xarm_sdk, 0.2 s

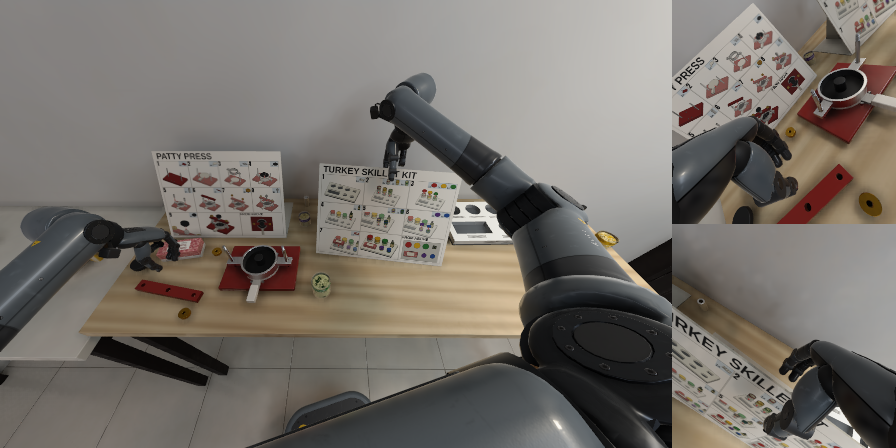R 628 -328 246, -44 19 -88, 81 -34 -48, 60, tips 17 8 124, 27 85 125, 6 85 124, -13 40 66. L 569 337 129, -16 7 -99, -81 56 17, 24, tips 17 -27 123, 25 -67 124, 6 -67 124, -13 -40 66. Base. Camera 126 -21 647, 65 -18 -74, -27 -96 0
right.set_servo_cartesian([628.1, -328.3, 246.0, -151.6, -0.1, 67.0])
right.set_gripper_position(530)
right.move_thumb(16.9, 8.5, 123.8)
right.move_index(27.0, 84.8, 124.7)
right.move_middle(5.6, 84.9, 124.5)
right.move_ring(-13.1, 40.1, 66.4)
left.set_servo_cartesian([569.1, 337.5, 129.4, 170.3, -1.7, -124.2])
left.set_gripper_position(209)
left.move_thumb(16.5, -26.5, 123.3)
left.move_index(25.3, -66.6, 124.3)
left.move_middle(5.6, -66.6, 124.0)
left.move_ring(-13.1, -40.2, 66.4)
base.move(0.0, 0.0, 0.0)

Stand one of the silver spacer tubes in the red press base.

right.set_gripper_position(445)
right.move_thumb(16.9, 13.6, 123.8)
right.move_index(27.0, 79.8, 124.7)
right.move_middle(5.6, 79.7, 124.5)
right.move_ring(-13.3, 40.0, 65.9)
left.set_servo_cartesian([569.0, 337.5, 129.6, 170.3, -1.7, -124.2])
left.set_gripper_position(210)
left.move_thumb(16.6, -26.3, 123.0)
left.move_index(25.5, -66.6, 124.3)
left.move_middle(5.6, -66.1, 124.0)
left.move_ring(-13.3, -40.2, 66.5)
